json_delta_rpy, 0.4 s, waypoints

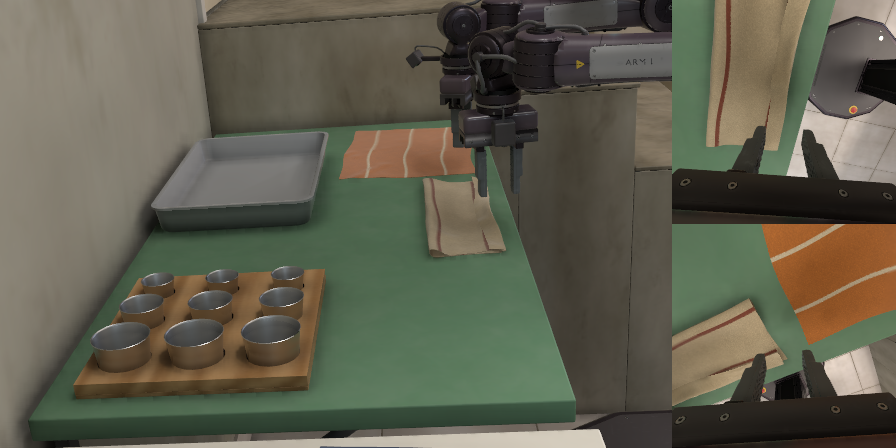R 377 -182 82, 0 1 -100, -34 -94 0, 40. L 342 104 82, 0 0 -100, -99 -12 0, 40. Base. Camera 485 1456 556, 8 -93 -36, -100 -5 -8

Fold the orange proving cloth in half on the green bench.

{"right": {"position": {"x": 4.9, "y": -11.1, "z": 0.1}, "rotation": {"roll": -0.2, "pitch": -0.1, "yaw": -25.1}}, "left": {"position": {"x": -4.1, "y": -7.4, "z": 0.4}, "rotation": {"roll": 0.1, "pitch": 0.2, "yaw": 1.3}}, "base": {"forward": -0.1, "left": -0.1, "turn_left": 0.0}}
